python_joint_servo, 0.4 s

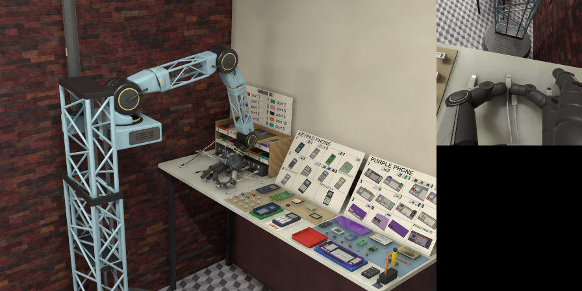R joints 3 72 5 89 -4 55 -96, 572 16 18, -59 2 -80, -12 99 11, 5, tips 0 -16 157, 30 95 176, 0 12 160, -30 110 169. Torso joints 764. Camera -784 -1840 1063, 55 76 -34, 81 -58 1
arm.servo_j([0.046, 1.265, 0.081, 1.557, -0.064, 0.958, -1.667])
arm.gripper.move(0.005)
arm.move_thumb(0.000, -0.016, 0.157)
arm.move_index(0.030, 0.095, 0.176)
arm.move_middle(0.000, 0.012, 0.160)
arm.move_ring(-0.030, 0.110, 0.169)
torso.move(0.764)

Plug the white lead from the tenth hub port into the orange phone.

arm.servo_j([-0.194, 1.089, -0.099, 1.754, -0.054, 0.751, -1.266])
arm.gripper.move(0.000)
arm.move_thumb(0.000, -0.008, 0.153)
arm.move_index(0.030, 0.094, 0.176)
arm.move_middle(0.000, -0.003, 0.152)
arm.move_ring(-0.030, 0.106, 0.171)
